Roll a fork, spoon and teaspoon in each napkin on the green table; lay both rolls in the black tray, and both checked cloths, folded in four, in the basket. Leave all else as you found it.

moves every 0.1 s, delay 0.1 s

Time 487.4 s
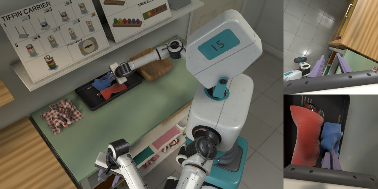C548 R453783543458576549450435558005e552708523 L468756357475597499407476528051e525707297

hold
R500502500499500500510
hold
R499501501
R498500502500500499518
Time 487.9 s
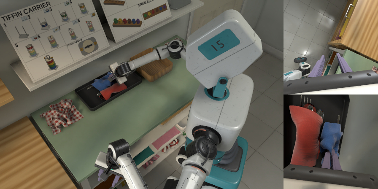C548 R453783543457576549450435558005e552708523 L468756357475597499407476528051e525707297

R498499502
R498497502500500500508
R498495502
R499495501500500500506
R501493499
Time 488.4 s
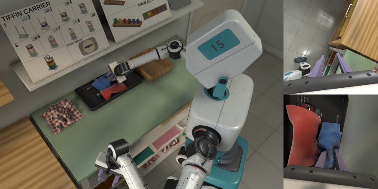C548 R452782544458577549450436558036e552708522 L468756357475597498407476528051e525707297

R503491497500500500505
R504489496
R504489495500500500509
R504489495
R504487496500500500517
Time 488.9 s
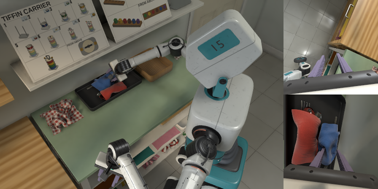C548 R454777542458577549450436558050e553705524 L468756357475597499407476528051e525707297

R504485496
R503484496500500500516
R503483497
R503484497500500500507
R502487498
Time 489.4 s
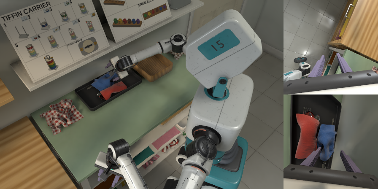C548 R456768540458576549450436558090e555700526 L468756357475597499407476528051e525707297

R502492498
hold
R500499499
hold
hold
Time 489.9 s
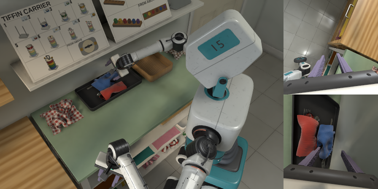C548 R457765539458576549450436558090e556697526 L468756358475597499407476528051e525707297

R499502501499500500500
R498505502498500500503
R496509502496500500500
R495511502496500500504
R495512502496500499500
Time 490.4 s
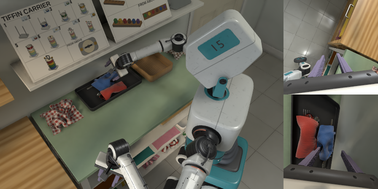C548 R455768540458579545450438561094e556699526 L468756358475597499407476528051e525707297

R495512502495500500500
R495512502495500500500
R496512503496500500500
R496510502496500500500
R496510502496500500500
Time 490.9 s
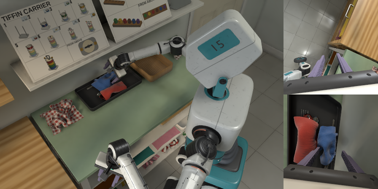C548 R453774541459582539450444566094e554703525 L468756357475597499407476528051e525707297

R496508503497499500500
R497508503497499500496
R498507503497500501500
R497507503498500501494
R497507504498500500500
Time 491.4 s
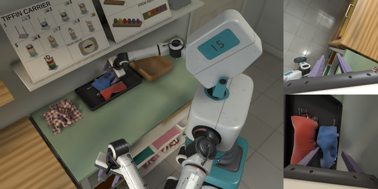C548 R451779543458584533450448569089e553707524 L468756358475597499407476528051e525707297

R497507503497500500492
R498505503
R498504504498500500492
R497504503498499500500
R497504503498499501491
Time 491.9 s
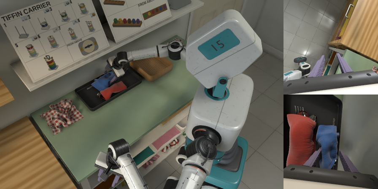C548 R450782545458586529449451571072e552710523 L468756357475597499407476528051e525707297

R497504503498500501500
R497503504498500500493
R497504503
R497504503499500500490
R498505503499500500492
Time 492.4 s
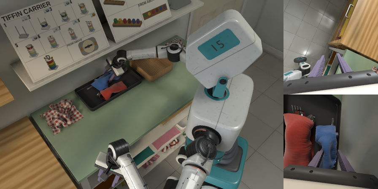C548 R448783546457587526449453572046e551712521 L468756357475597499407476528051e525707297

R498503503500500499492
R498504503500500499500
R497505503500500500490
R498506503500500500486
R498506503500500500484
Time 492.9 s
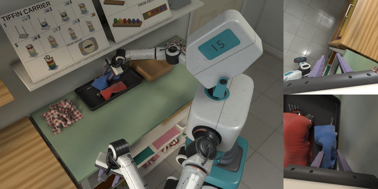C548 R447784547458587525448455573035e549713517 L468756357475597499407476528051e525707297

R498504503
hold
hold
hold
R500503501500500500497
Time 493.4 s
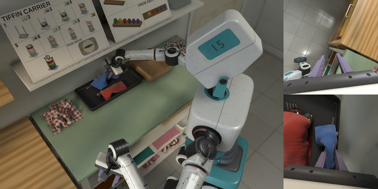C548 R447784548458587525449454573030e548714516 L468756357475597499407476528051e525707297

hold
R500502501500500500497
hold
R500502501501501500497
hold
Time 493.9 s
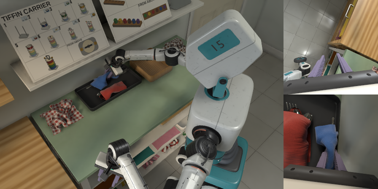C548 R446785548458587525449454573022e548715516 L468756357475597499407476528051e525707297

R500501500500500499497
hold
R500501500500500500497
hold
R500501500500500500497
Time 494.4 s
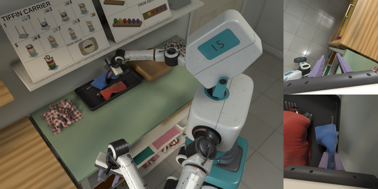C548 R446785548458587525448454573017e547715515 L468756357475597499407476528051e525707297

hold
R500501500500500500497
hold
R500501501500500500497
hold
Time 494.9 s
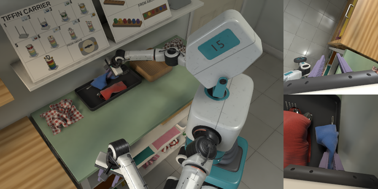C548 R446785548458587525448454572014e547715515 L468756357475597499407476528051e525707297

hold
hold
hold
hold
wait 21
R500500500
